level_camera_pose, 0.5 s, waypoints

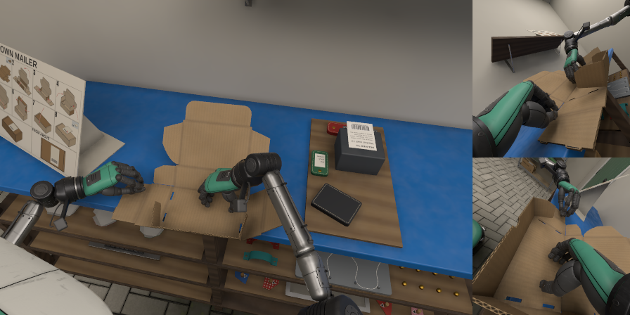R -45 696 452, 0 100 1, -94 0 33, 50, tips 15 14 125, 21 79 125, 4 79 125, -12 80 122, -27 82 110. L -267 684 501, 68 68 26, -64 73 -25, 0, tips 15 -40 124, 21 -51 125, 4 -49 125, -13 -51 122, -27 -53 109. Base. Camera 1513, 0 74 67, 100 0 0
R489674363500600501406500533050t500500500i500500500m500500500r500500500l500500500 L433671375568568526436573475000t500500500i500500500m500500500r500500500l500500500 B500500500

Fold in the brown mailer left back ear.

R489678363499600500405499533035t497507499i500503501 L443673397566567534441574467000t501496499i499503499
